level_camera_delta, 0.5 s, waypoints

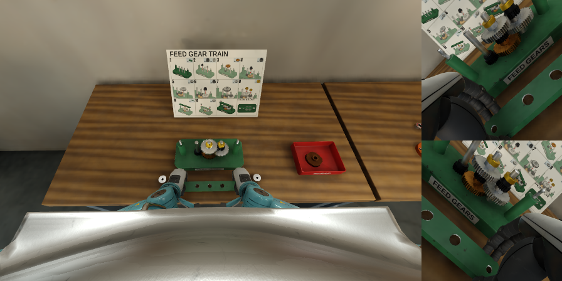R 101 657 183, 0 100 0, -1 0 100, 31, tips 15 23 125, 24 68 125, 7 68 126. L -108 657 180, 0 100 0, 2 0 -100, 31, tips 15 -23 124, 24 -68 125, 7 -69 125. Base. Camera 696, 0 87 50, 100 0 0

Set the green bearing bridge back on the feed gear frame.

R499384555500500500485t501520495i499491498m499490496 L499385555500500500485t501480495i499510497m499510497 B500500500
